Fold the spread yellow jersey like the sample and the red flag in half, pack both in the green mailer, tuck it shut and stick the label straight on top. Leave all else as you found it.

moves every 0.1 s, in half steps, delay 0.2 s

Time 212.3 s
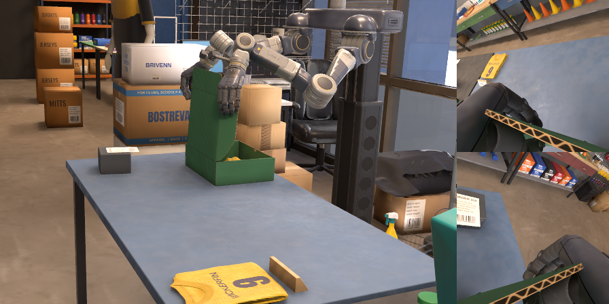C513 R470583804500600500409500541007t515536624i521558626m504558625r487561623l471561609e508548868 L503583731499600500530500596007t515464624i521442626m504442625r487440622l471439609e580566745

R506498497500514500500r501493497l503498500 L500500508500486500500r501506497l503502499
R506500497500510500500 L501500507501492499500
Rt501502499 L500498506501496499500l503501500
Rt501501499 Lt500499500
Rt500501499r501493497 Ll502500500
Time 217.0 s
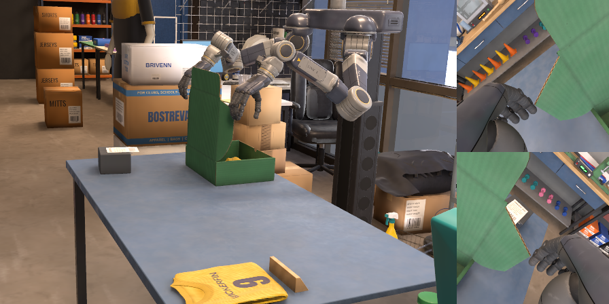C513 R472585824500600500409500459060t515509624i521584625m504584625r487585621l473587609e508557910 L519585720499600500591501541060t515491624i521416625m504416625r487415622l473414609e610575737

R504500496 L500498506
R506500491 L499498510499500499500
R506500491 L497500511
R506498494 L499498510
R507498499 L503498508
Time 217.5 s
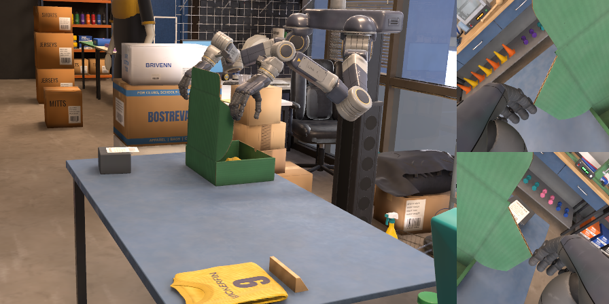C513 R473585823500600500409500459060t515509624i521584625m504584625r487585621l473587609e508557909 L519585721500600500591500541060t515491624i521416625m504416625r487415622l473414609e609575737

R510498501 L509498508
R514498503 L511498511
R517498503 L511498514
R520500500 L513500515
R521500498 L513500518
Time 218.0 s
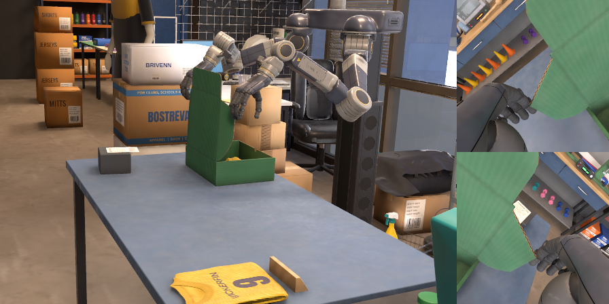C513 R475585822500600500409500459061t515509624i521584625m504584625r487585621l473587609e508557908 L520585723500600499591500541060t515491624i521415625m504416625r487415622l473414609e610575737

R523498497 L511498520i501501500
R521498496e499496499 L510498518
R521498496 L509498520
R520498494 L509498520
R521500493500498500500 L509500520
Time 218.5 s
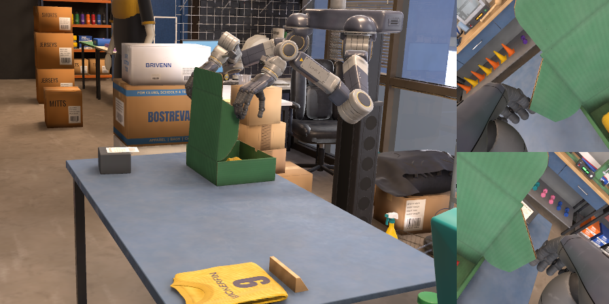C513 R480585822500600500408500460061t515509624i521585625m504584625r487585621l473587609e508558908 L522585727500600499591500541060t515491624i521415625m504416625r487415622l473414609e611577739

R520500491 L507500521
R517498491 L506498520e500498497
R517498491 L504498521
R518498490 L503498520
R518498487 L502498521
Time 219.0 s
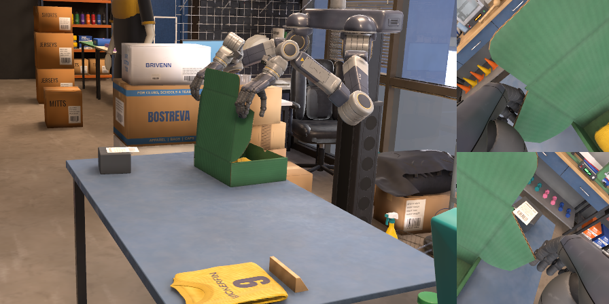C513 R485585819500600500409500459061t515509624i521585625m504584625r487585621l473587609e508558905 L524585733500600499591500541060t515491624i521416625m504416625r487415622l473414609e612579739

R514498489 L500500520i499501500
R511498491 L501500516
R508498494 L500498514
R504498499
R503500500 L500498506i501500500
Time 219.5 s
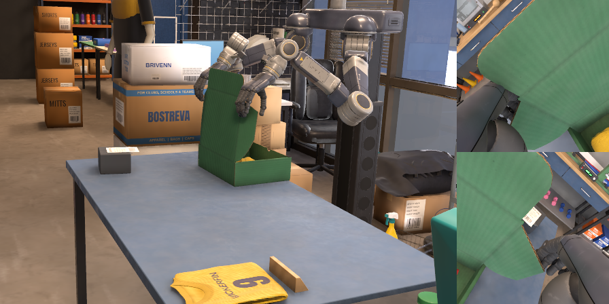C513 R488585816500600500409500459061t515509624i521585625m504584625r487585621l473587609e507558902 L524585737500600500591500541060t515491624i520416625m504416625r487415622l473414609e611579740

hold
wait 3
Li500501500
R500498503497502500500t500506500i500494500m500495500r500495500l500495500 L503500500501498501500t500495500i500506500m500505500r500505500l500505500
R497498503492504500500 L503500497506496506500
R494500503484508499500m500495500r500495500l500495500e507512516 L503500491510490510500t500495500i499500500r500505500l500505500
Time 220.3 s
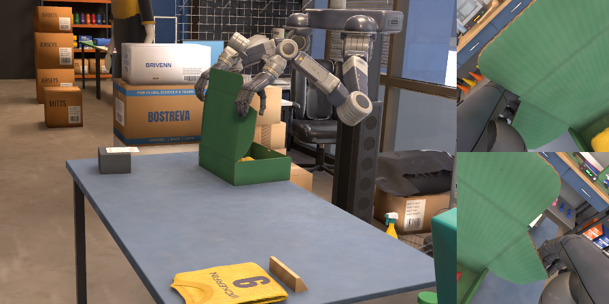C513 R489585815500600500409500459061t515509624i521585625m504584625r487585621l473587609e507558901 L524585738500600500591500541060t515491624i521415625m504416625r487415622l473414609e611579740

R493500501480512497500t500500501i500499500m500499500r500496500l500497500 L504500487514486514500t500496500i500497500m500503500r500504500l500503500
R490502501477512497500t500508500i500495500m500497500r500494500l500495500 L506500486517484517500t500491500i500505500
R490502501475512497500t501520497i500489499m500495499r500498500l500499500 L504502484517482517500t501480497i500514499m500505499
R490502501475514497500t502531492i499484497m500491498 L504502484517482517500t499500500i500505500m500501500
R490502501475514497500t500495500i500501500m500499500 L504502484517482517500
